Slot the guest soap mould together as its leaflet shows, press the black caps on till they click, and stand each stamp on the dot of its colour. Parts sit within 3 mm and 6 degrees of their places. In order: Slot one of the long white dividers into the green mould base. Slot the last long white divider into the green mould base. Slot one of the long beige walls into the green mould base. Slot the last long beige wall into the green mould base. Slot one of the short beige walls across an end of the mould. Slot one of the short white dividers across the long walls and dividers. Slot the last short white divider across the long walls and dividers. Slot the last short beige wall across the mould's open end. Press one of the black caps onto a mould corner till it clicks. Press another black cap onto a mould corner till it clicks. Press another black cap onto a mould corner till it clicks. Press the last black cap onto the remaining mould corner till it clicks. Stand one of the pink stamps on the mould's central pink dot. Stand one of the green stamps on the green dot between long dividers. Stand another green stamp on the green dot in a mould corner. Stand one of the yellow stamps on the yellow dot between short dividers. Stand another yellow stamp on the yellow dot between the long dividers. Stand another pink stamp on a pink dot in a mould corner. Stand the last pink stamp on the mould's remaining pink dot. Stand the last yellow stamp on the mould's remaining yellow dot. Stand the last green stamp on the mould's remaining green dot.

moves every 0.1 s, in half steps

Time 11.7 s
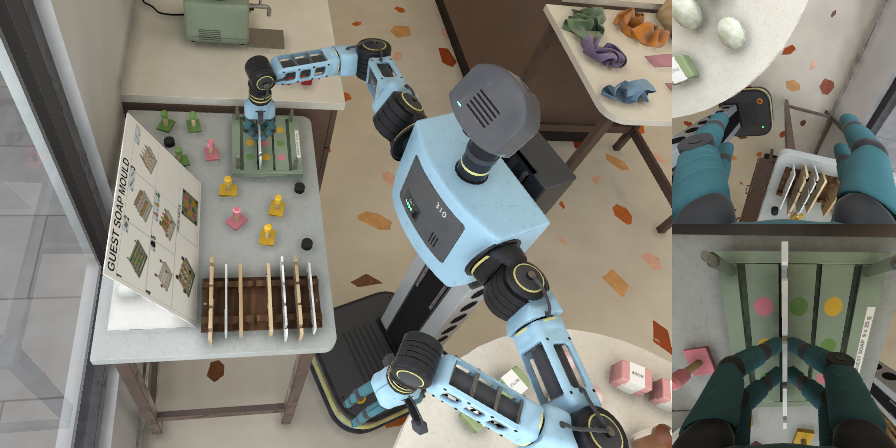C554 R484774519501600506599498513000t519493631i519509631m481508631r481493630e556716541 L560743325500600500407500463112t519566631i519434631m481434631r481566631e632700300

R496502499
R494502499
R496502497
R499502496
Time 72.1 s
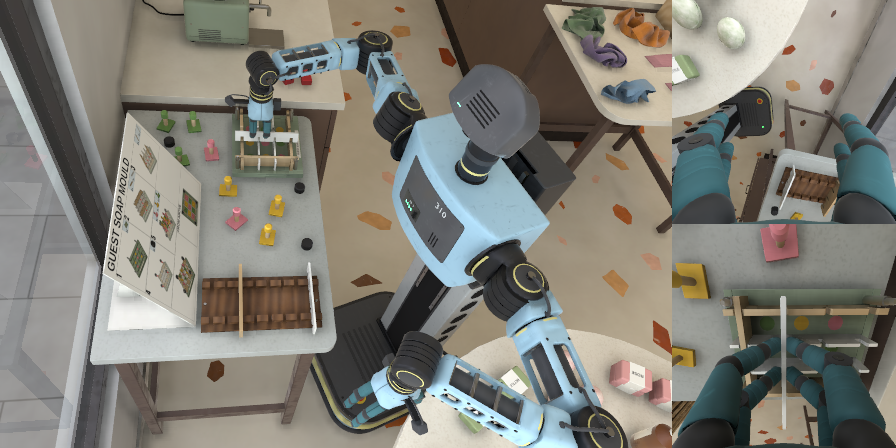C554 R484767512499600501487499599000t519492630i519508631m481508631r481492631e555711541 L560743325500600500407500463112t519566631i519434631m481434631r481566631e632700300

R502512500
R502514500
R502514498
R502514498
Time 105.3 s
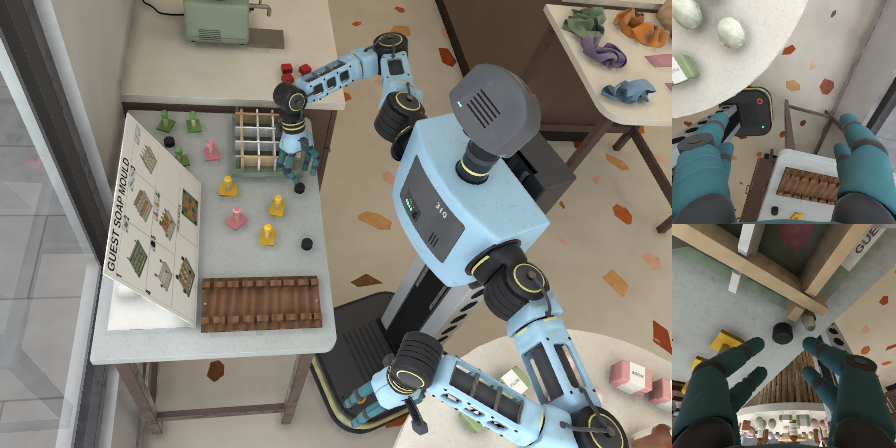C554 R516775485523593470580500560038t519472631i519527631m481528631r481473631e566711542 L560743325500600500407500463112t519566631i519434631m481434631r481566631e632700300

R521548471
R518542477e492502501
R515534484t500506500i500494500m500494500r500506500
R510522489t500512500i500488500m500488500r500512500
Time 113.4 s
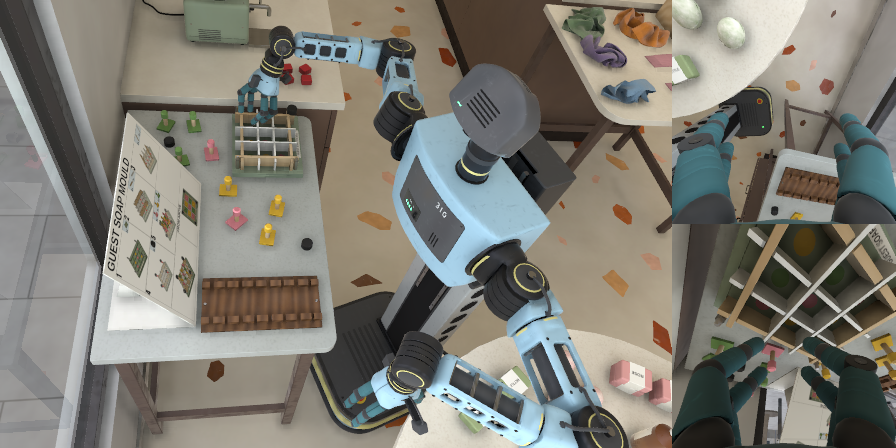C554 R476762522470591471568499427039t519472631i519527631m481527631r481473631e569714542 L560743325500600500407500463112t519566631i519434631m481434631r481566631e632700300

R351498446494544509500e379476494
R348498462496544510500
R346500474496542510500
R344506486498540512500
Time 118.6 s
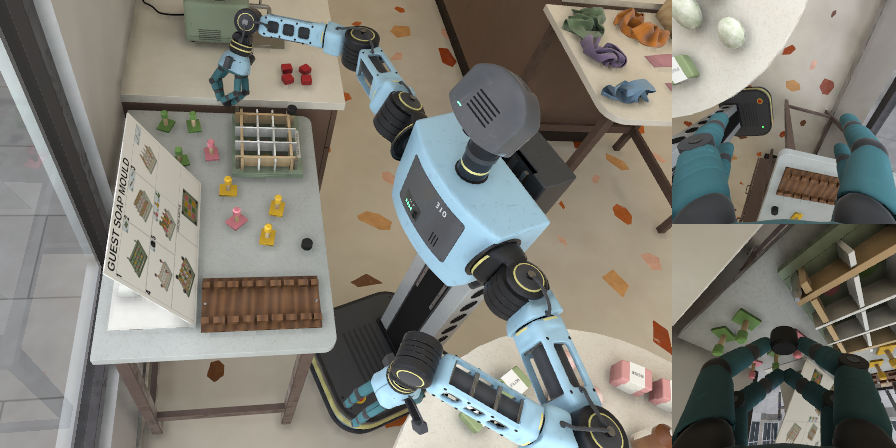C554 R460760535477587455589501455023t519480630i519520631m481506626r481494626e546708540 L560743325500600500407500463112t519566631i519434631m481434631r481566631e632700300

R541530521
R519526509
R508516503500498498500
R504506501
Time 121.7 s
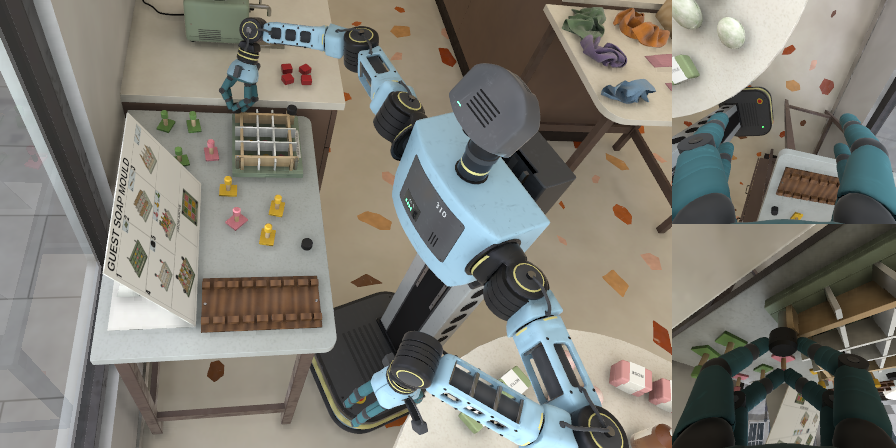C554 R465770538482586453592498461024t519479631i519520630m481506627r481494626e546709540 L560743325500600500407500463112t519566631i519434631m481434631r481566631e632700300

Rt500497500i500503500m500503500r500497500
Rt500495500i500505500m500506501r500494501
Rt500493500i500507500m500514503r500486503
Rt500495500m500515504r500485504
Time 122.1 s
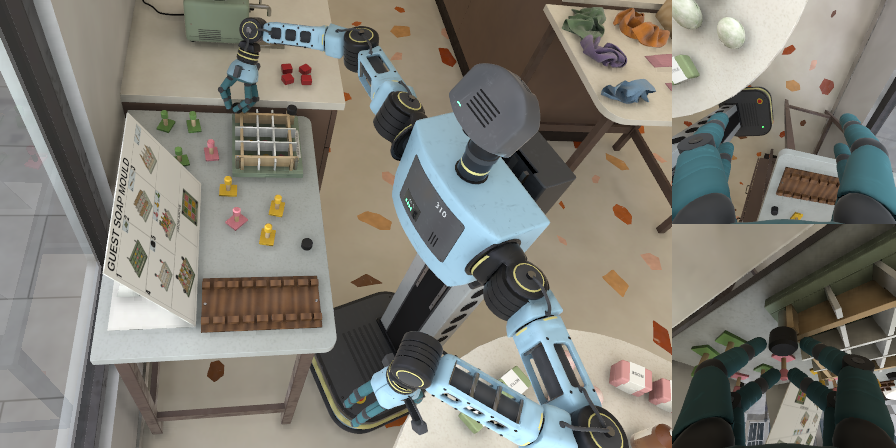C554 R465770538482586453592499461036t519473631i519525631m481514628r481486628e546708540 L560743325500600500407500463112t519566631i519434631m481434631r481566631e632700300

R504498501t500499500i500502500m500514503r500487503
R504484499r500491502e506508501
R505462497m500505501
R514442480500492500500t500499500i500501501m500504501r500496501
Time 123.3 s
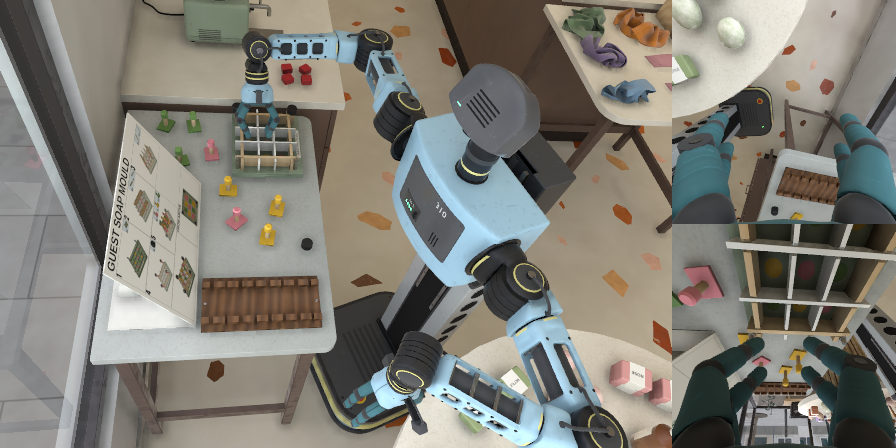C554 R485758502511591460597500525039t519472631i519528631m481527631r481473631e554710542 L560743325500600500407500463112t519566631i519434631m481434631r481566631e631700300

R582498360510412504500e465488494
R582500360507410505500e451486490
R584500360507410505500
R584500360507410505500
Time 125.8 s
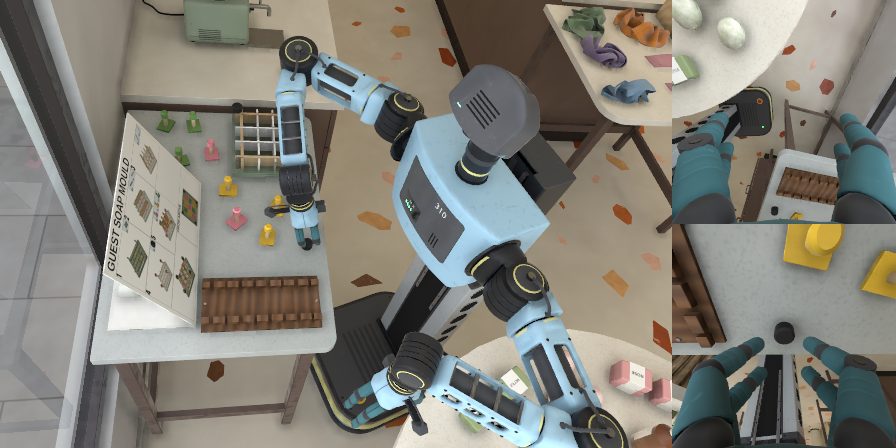C554 R523774437524597503487500599039t519472631i519528631m481527631r481473631e507700509 L560743324500600500407500463112t519566631i519434631m481434631r481566631e632700300

R502500502
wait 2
R510514502
R518530503
R523544506
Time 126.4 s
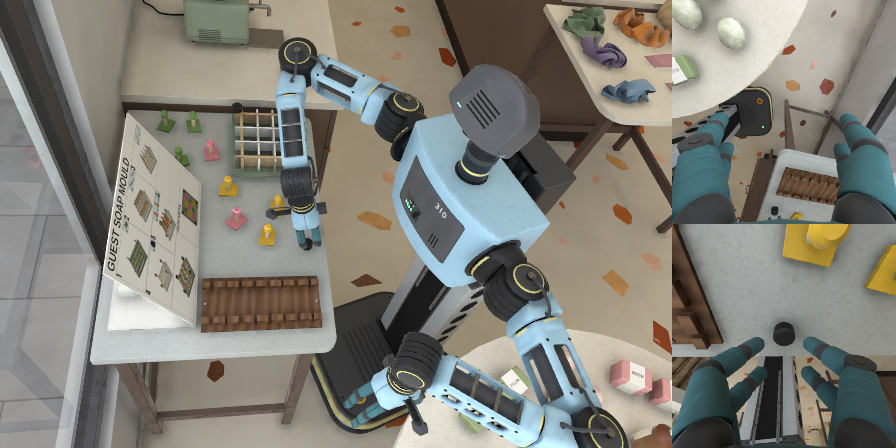C554 R525777437524597503487500599039t519472631i519528631m481527631r481473631e506701509 L560743324500600500407500463112t519566631i519434631m481434631r481566631e632700300

R523548506
R519542505
R516532503t500506500i500493499m500494500r500505500
R510520502t500512500i500487499m500488500r500512500
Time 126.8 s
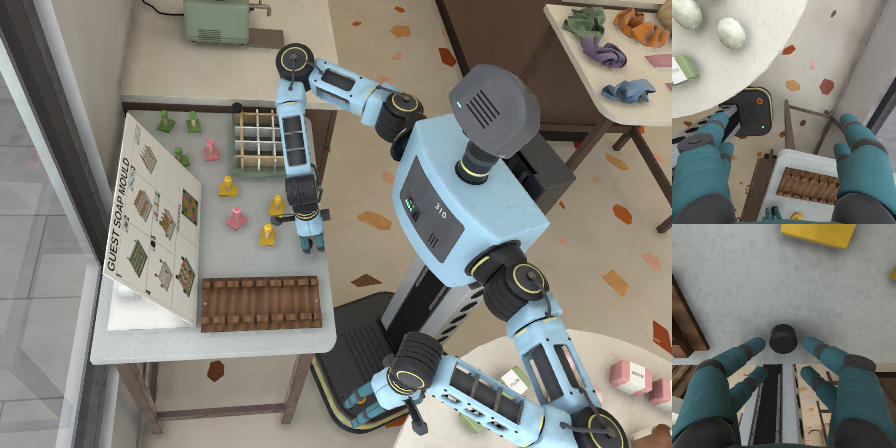C554 R528784438524597503487500599034t519475631i519525631m481525631r481474631e506704507 L560743324500600500407500463112t519566631i519434631m481434631r481566631e632700300

R506512501t500512500i500487500
Ri500492500
R502504502t500504498i500492497m500495498r500504498
Rt500508496i500484493m500490495r500510495
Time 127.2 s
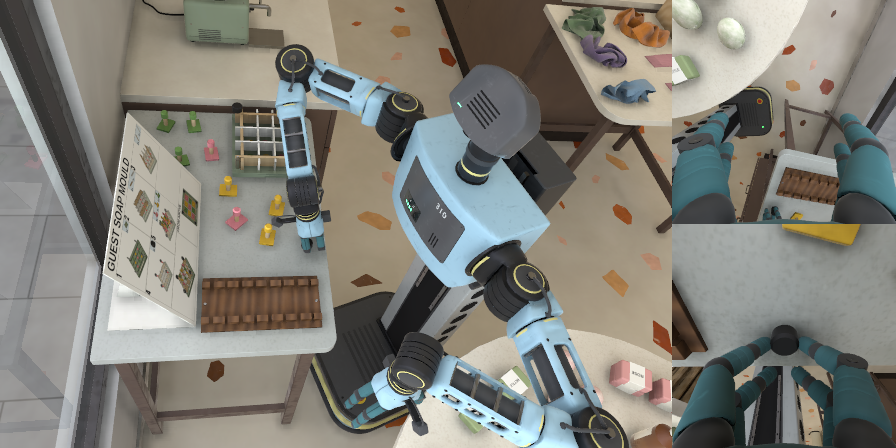C554 R528785438524597503487500599025t519480631i519521632m481515630r481485630e506705507 L560743324500600500407500463112t519566631i519434631m481434631r481566631e632700300

Rt500512494i500478490m500485492r500515492
Rm500487494r500513494
Rt500515495i500477491m500490496r500510496
R502490502r500506498
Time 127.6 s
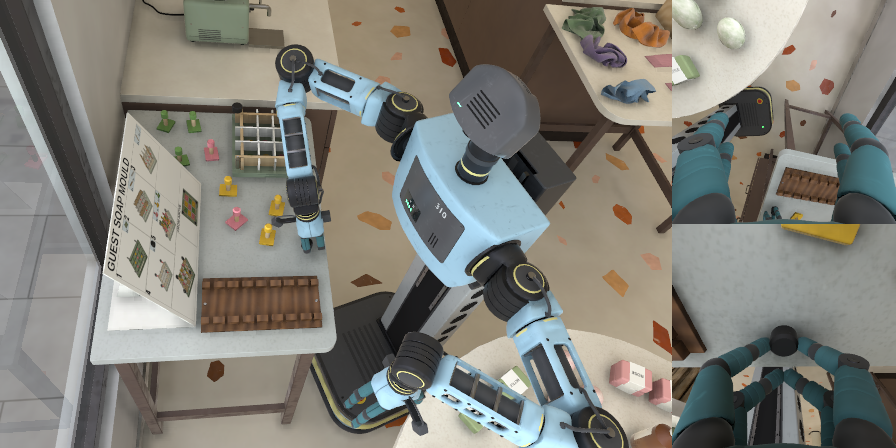C554 R528785438524597503487500599023t519480630i519520631m481506626r481494626e506705507 L560743324500600500407500463112t519566631i519434631m481434631r481566631e632700300

R502472502
R494446509500494500500
R483422519500482500500
R463414540500464500500
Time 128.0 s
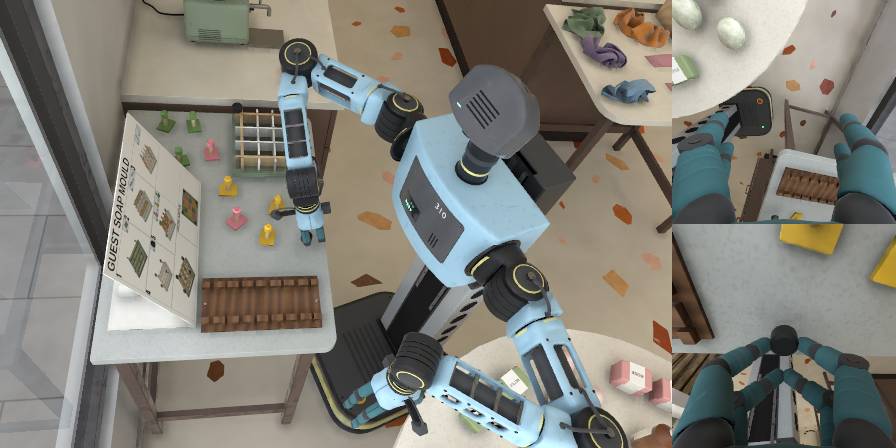C554 R526776439523597504482500598023t519481630i519520631m481506626r481493626e507702510 L560743324500600500407500463112t519566631i519434631m481434631r481566631e632700300

R440420565500446500500
R421438586500430500500
R408456600502422500500e549490559
R403472605502418500500e546496550
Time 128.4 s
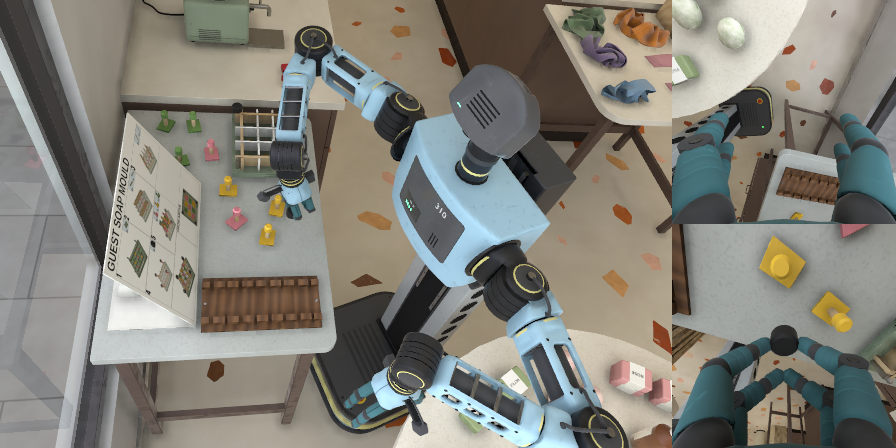C554 R513766453520597512447501585023t519481630i519520631m481506626r481493626e514700520 L560743324500600500407500463112t519566631i519434631m481434631r481566631e632700300

R403478605502416500500
R403482605504414501500
R403482605504414501500
R403482607504414501500
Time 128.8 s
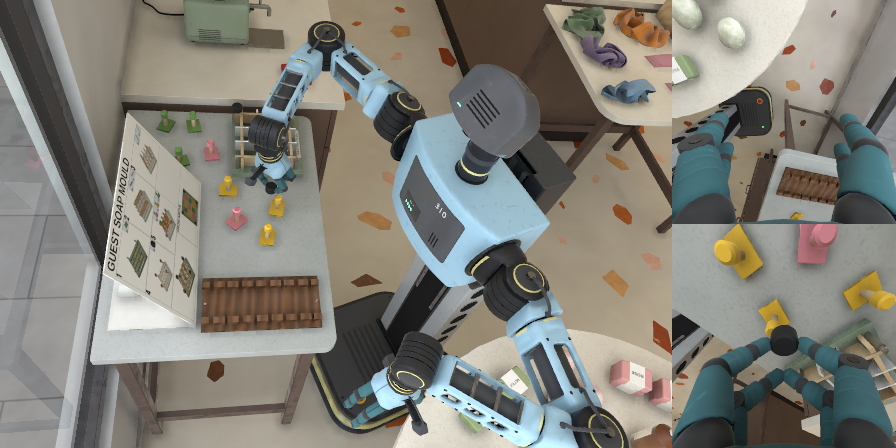C554 R497763470512597520414501551023t519481630i519520631m481506626r481493626e522700527 L560743324500600500407500463112t519566631i519434631m481434631r481566631e632700300

R402482609504414501500
R402482609502416500500
R402484609502422502500
R410494600502432502500
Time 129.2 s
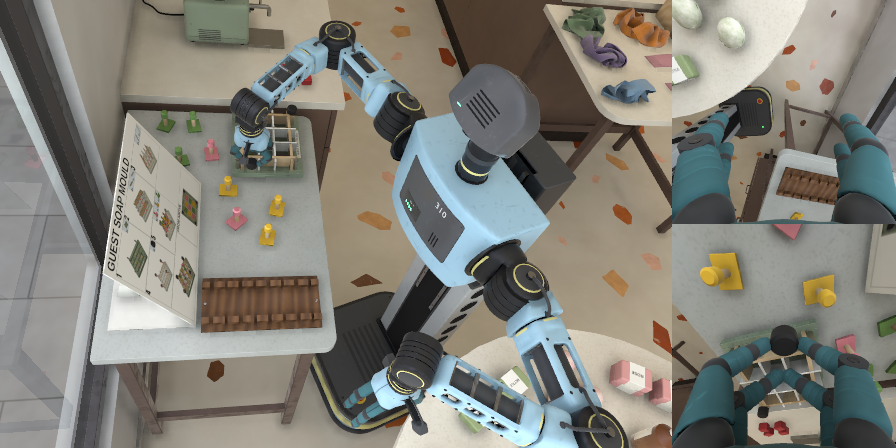C554 R481761487503597523400501508023t519481630i519520631m481506626r481493626e529702532 L560743325500600500407500463112t519566631i519434631m481434631r481566631e632700300

R423510586504446503500
R445524564504464503500
R467534537504480503500
R487530518
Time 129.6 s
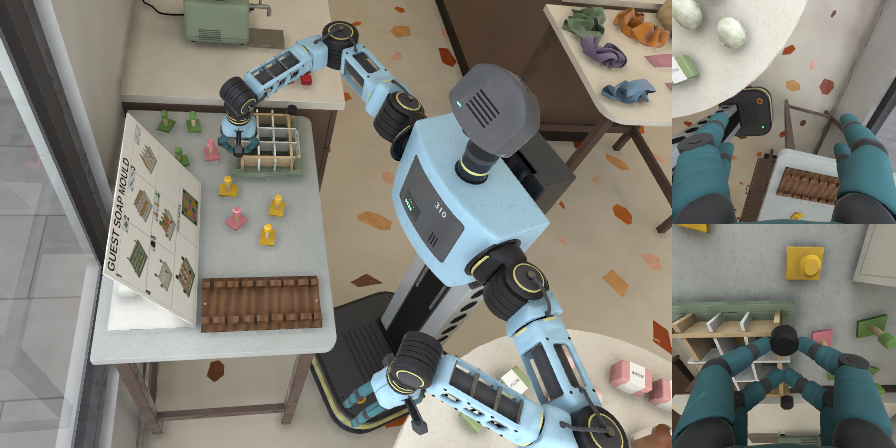C554 R472765497498597524401500489023t519481630i519520631m481506626r481493626e531703534 L560743325500600500407500463112t519566631i519434631m481434631r481566631e632700300

hold
hold
hold
hold
R500502500t500521492i500468484m500485491r500515491
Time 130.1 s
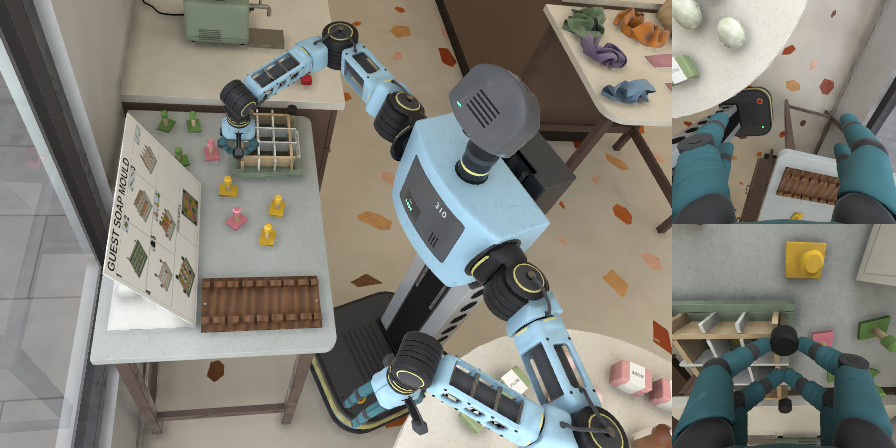C554 R472766498497597524401500488023t519481630i519520631m481506626r481493626e531703534 L560743325500600500407500463112t519566631i519434631m481434631r481566631e632700300

R500506502500500502500t500524489i500463479m500480487r500520487
R501510504t500525489i500462478m500479487r500521487
R501512504502498502500
R504512503
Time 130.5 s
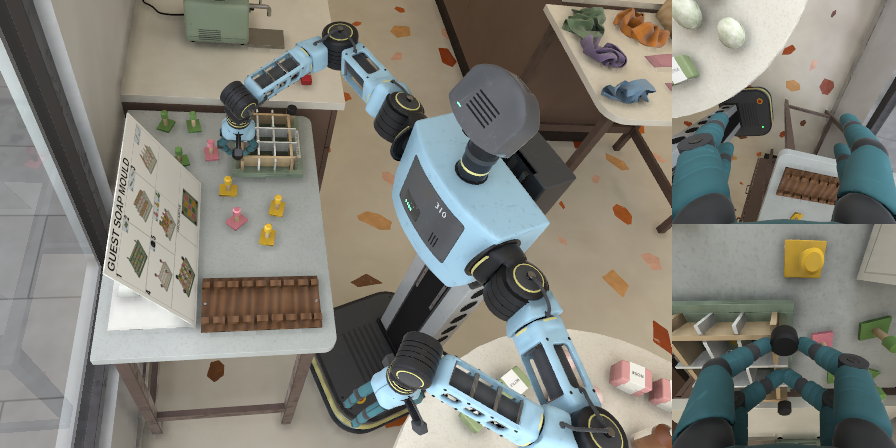C554 R471768498496597524401499488022t519481630i519520631m481505626r481494626e531704534 L560743325500600500407500463112t519566631i519434631m481434631r481566631e632700300

R502512502
R502512500
R502514500
R502514500
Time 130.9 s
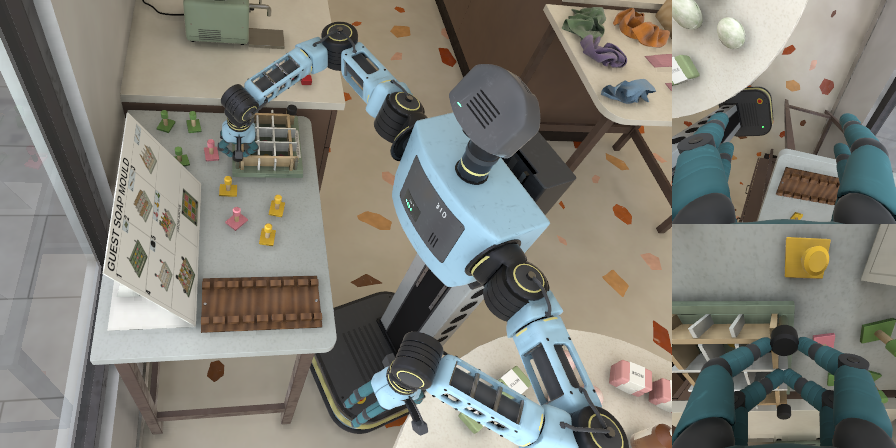C554 R471770498495597525401499487022t519481630i519520631m481505626r481494626e531704534 L560743324500600500407500463112t519566631i519434631m481434631r481566631e632700300

R502514502
R502512502
R502516502
R502518502
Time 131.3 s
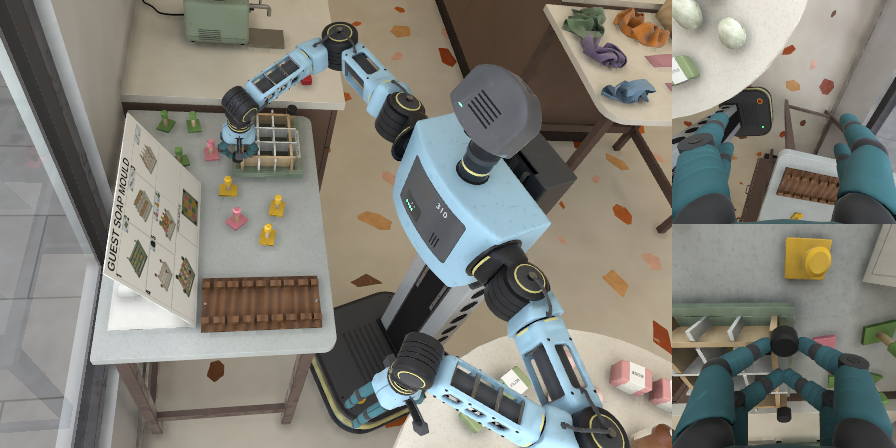C554 R471771498495597525401498487022t518481630i519520631m481504626r481494626e531704533 L560743324500600500407500463112t519566631i519434631m481434631r481566631e632700300

R502518502
hold
R501510504
R501506504
R501500504
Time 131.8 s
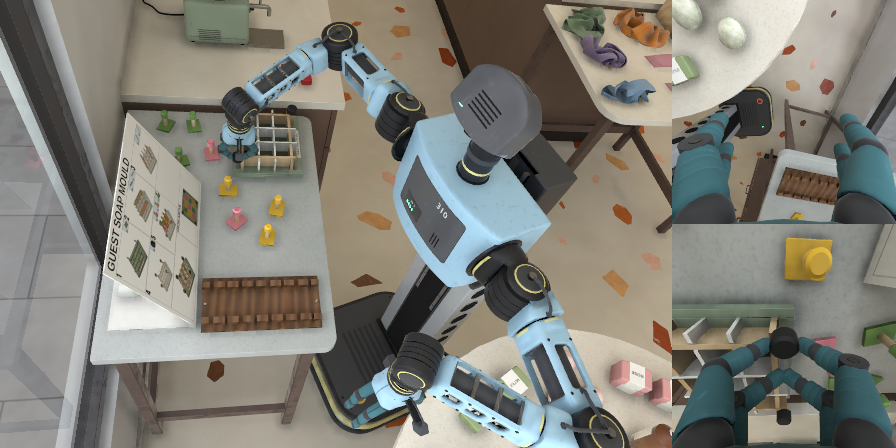C554 R471772498495597524401498487021t518482630i519519630m481504626r481494626e531704533 L560743324500600500407500463112t519566631i519434631m481434631r481566631e632700300

R502498502
hold
hold
hold
Rt500523490i500464480m500481488r500520488
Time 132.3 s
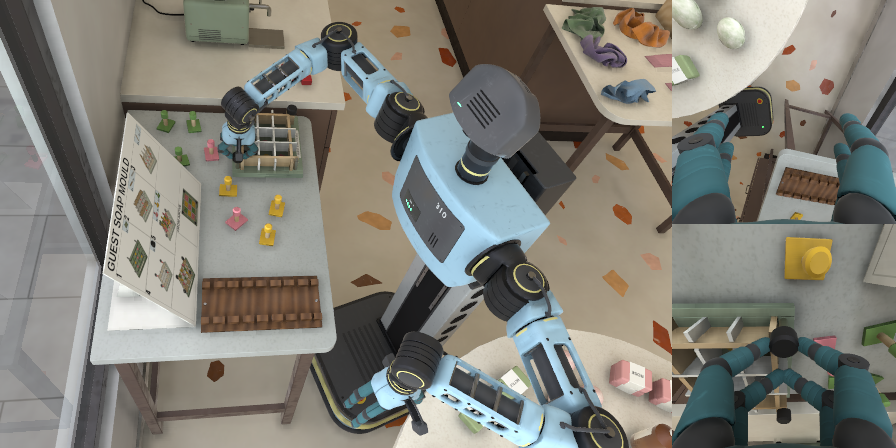C554 R471772498495597525401499487022t519481630i519520630m481505626r481494626e531704533 L560743324500600500407500463112t519566631i519434631m481434631r481566631e632700300

R502500502t500512496i500481493m500490495r500510495
R502498502t500499500i500501500m500501500r500499500
Rt500498500i500502500m500502500r500498500
Rt500496500i500504500m500504500r500496500
Rt500493500i500506500m500513502r500489502
Rt500492500i500507500m500515503r500486503
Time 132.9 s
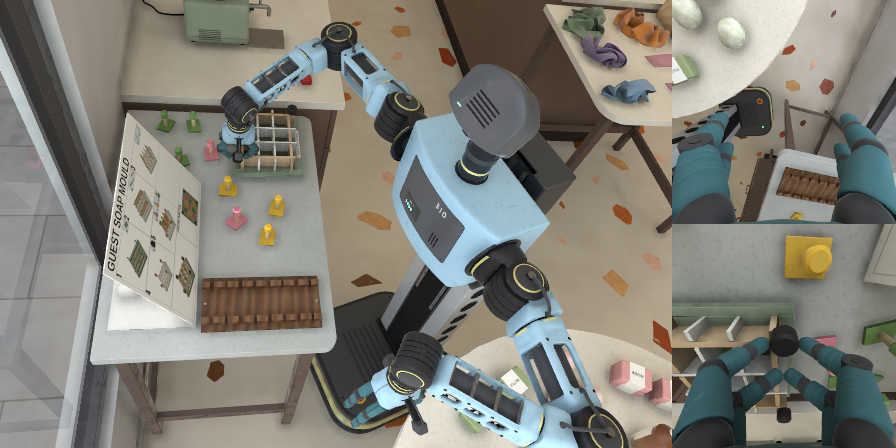C554 R471771498495597525401499487031t519476630i519524631m481510627r481490627e531704533 L560743325500600500407500463112t519566631i519434631m481434631r481566631e632700300

Rt500497500i500503500m500515503r500486503
Rm500510503r500490503
Rm500507502r500493502
hold
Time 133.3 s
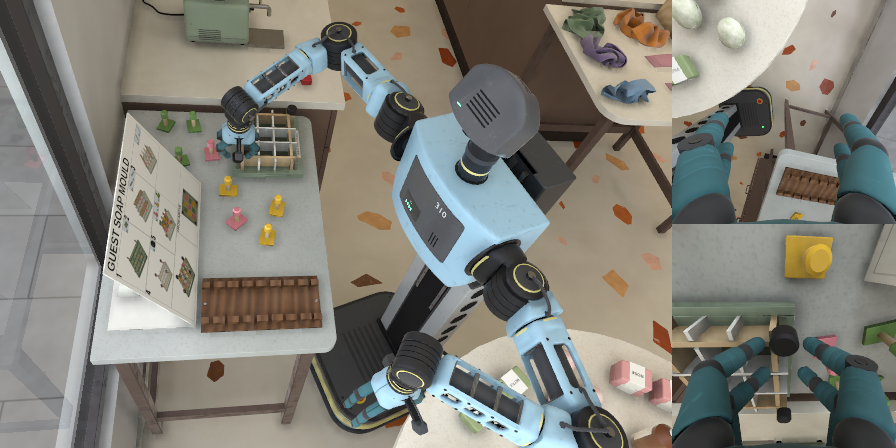C554 R471771498495597525401499487038t519473631i519527631m481524631r481476630e531704533 L560743325500600500407500463112t519566631i519434631m481434631r481566631e632700300

R502498498t500500501
hold
hold
R502484500
R502468500
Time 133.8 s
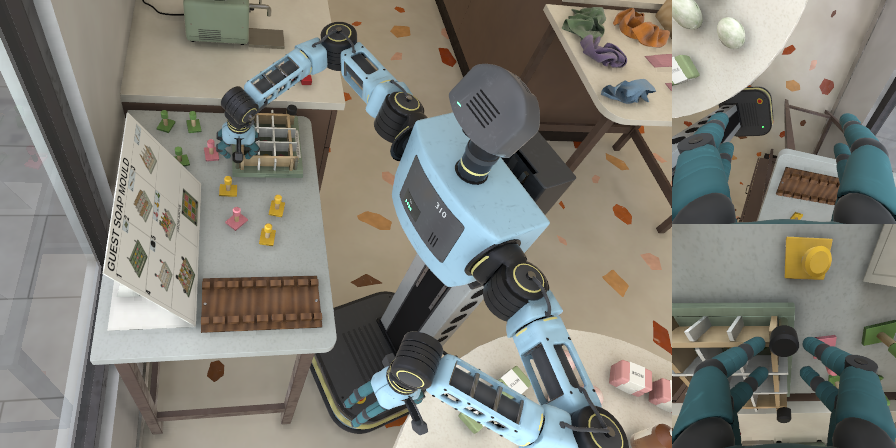C554 R471771498495597525401499487038t519473631i519527631m481526631r481474631e531704533 L560743325500600500407500463112t519566631i519434631m481434631r481566631e632700300

R504450501
R504442501
R502446500
R502456500
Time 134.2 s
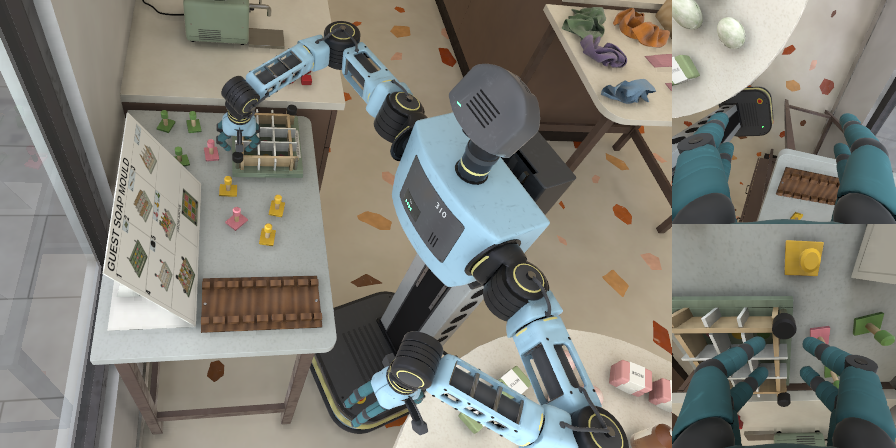C554 R472763498495597525401498487038t519473631i519527631m481526631r481474631e532703534 L560743325500600500407500463112t519566631i519434631m481434631r481566631e632700300

R502472500
hold
hold
hold
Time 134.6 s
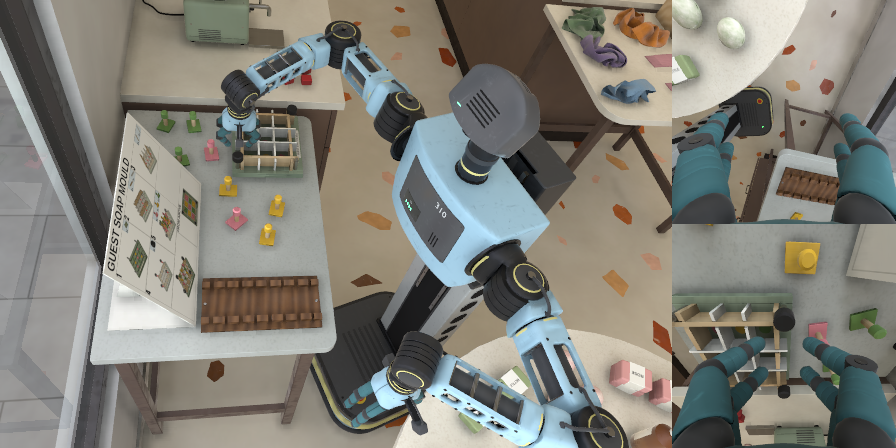C554 R472759498495597525401499487038t519473631i519527631m481526631r481474631e532703534 L560743325500600500407500463112t519566631i519434631m481434631r481566631e632700300

hold
B500496503
B499484512
B498470524
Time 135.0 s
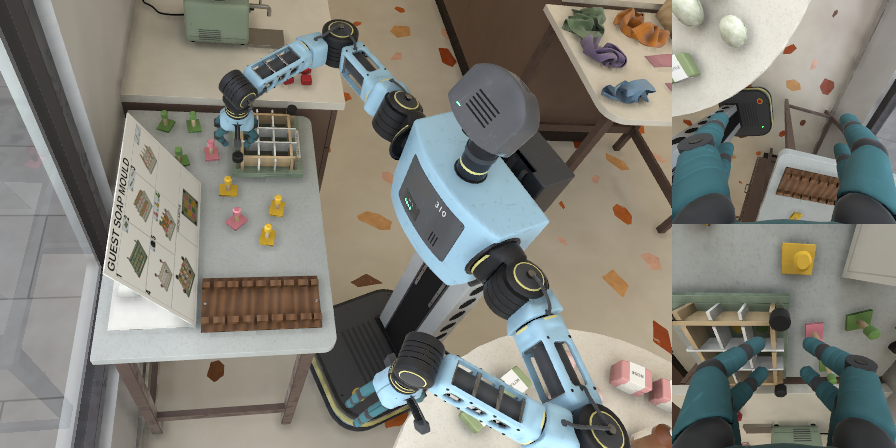C554 R469758497495597525401499485038t519473631i519527631m481526631r481474631e530703535 L561744326500600500408500460112t519566631i519434631m481434631r481566631e632700303

B498460532
B498458533
B498466527
B499481515
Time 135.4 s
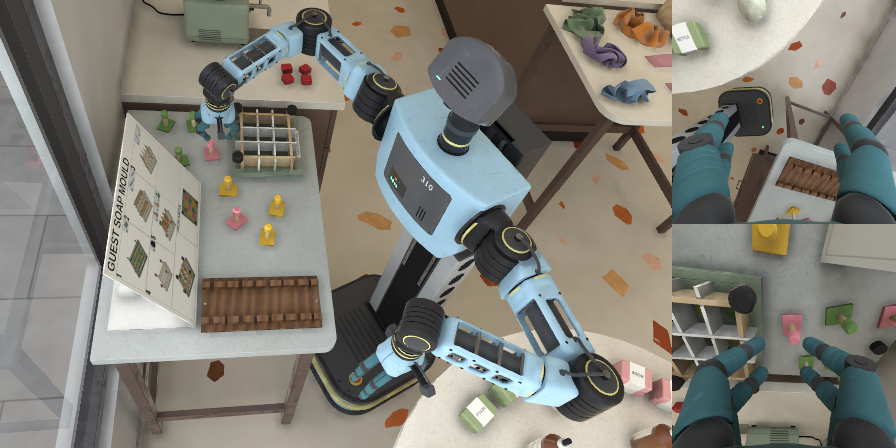C554 R456760503493597524403499476038t519473631i519527631m481526631r481474631e515703543 L563742340500600499412500453112t519566631i519434631m481434631r481566631e637700320

hold
hold
hold
hold
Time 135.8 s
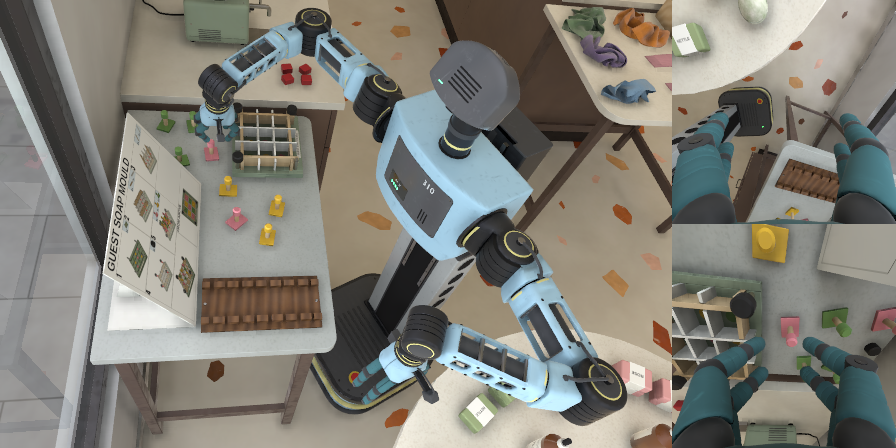C554 R457759500493597525403499476038t519473631i519527631m481526631r481474631e513703543 L564744337500600500412500453112t519566631i519434631m481434631r481566631e638700322

hold
hold
hold
hold
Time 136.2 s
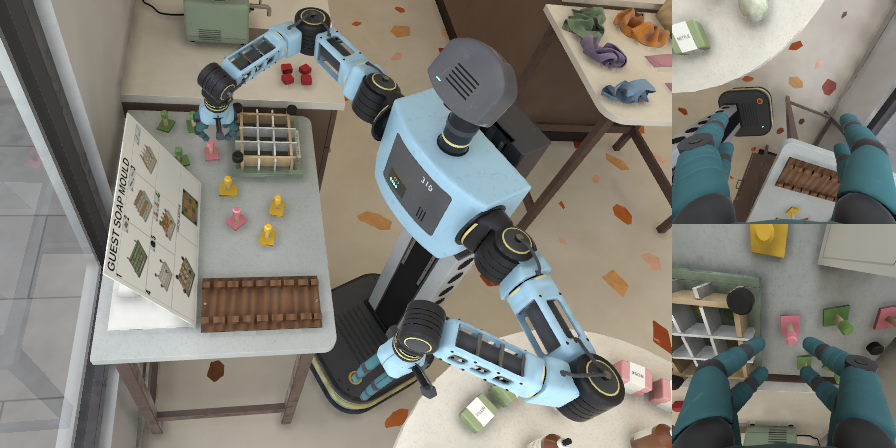C554 R457759501493597524403499476038t519473631i519527631m481526631r481474631e513703544 L563743338500600500412500453112t519566631i519434631m481434631r481566631e637700322

hold
R502498500
hold
hold
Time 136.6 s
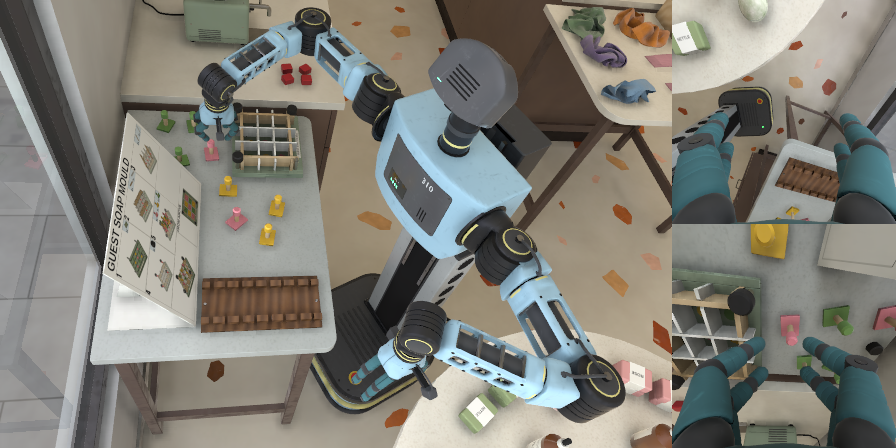C554 R457759501493597524403499476038t519473631i519527631m481526631r481474631e513703543 L563743338500600500412500453112t519566631i519434631m481434631r481566631e637700322

R487488504500504500500m500502500r500498500
R473478506500510500500
R462478508498530500500m500501500r500499500
R462486508496552499500
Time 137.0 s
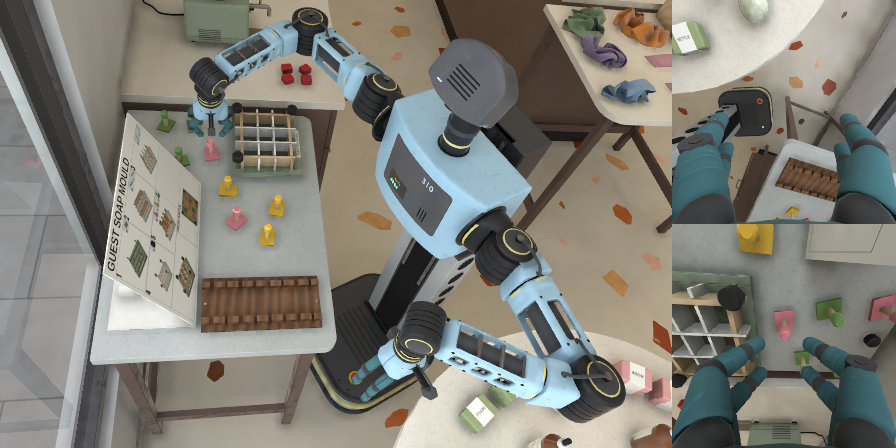C554 R452757502496597524401499485038t519473631i519527631m481527631r481473631e511702542 L564743338500600500412500453112t519566631i519434631m481434631r481566631e637700322

R462496510490570500500
R464500510483580503500
R466502510477584506500
R468504511474586510500
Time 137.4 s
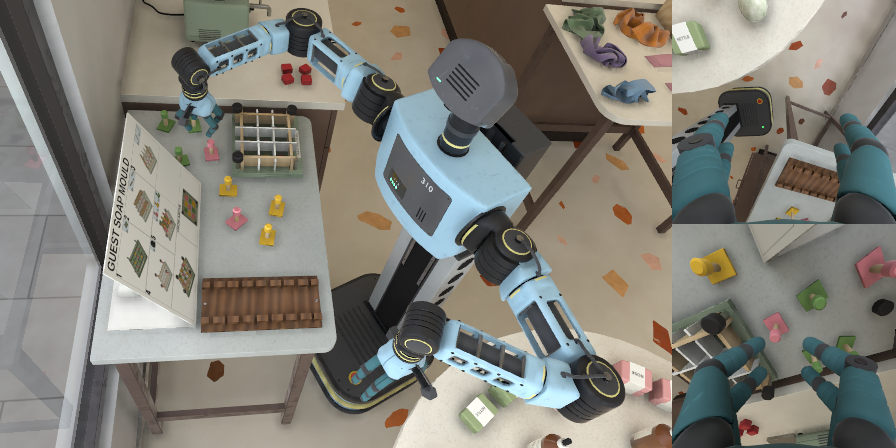C554 R446757503503599515405499530038t519473631i519527631m481527631r481473631e507701539 L563743338500600500412500453112t519566631i519434631m481434631r481566631e638700322

R470504511476586512500
R470504509478588512500
R470504507484588511500
R470506507490588511500
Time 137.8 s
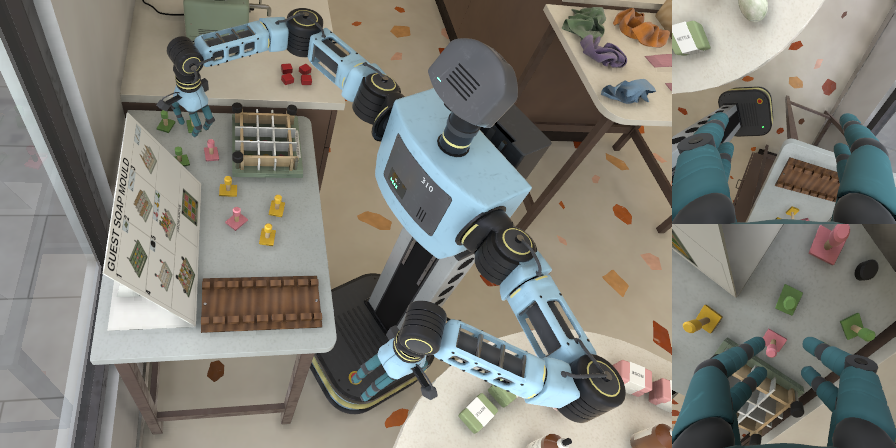C554 R441758505502600502431500572038t519473631i519527631m481527631r481473631e508702539 L563743338500600500412500453112t519566631i519434631m481434631r481566631e638700322

R472506508497586508500
R472504508499586504500
R473504506500586502500
R473504506500588502500
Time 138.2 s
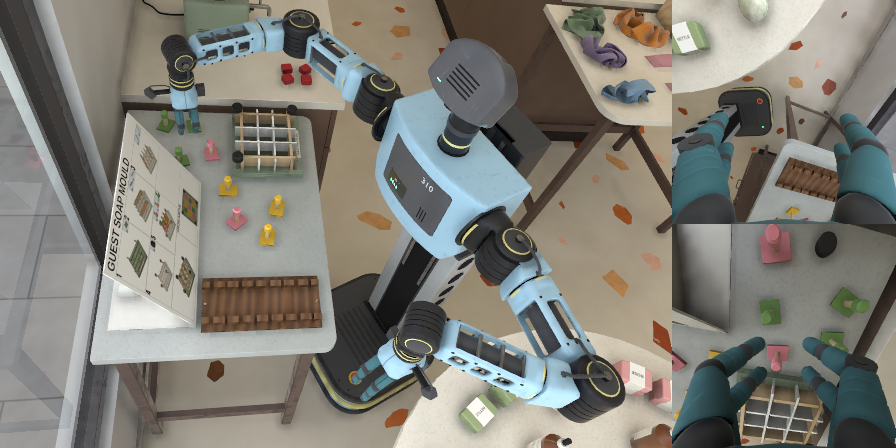C554 R436759506500600501473499596038t519473631i519527631m481527631r481473631e506702537 L563743338500600500412500453112t519566631i519434631m481434631r481566631e638700322

R473506506500588502500
R475506506500588500500e481492481 Le498502500
R475506506500586500500
R475504506500586500500
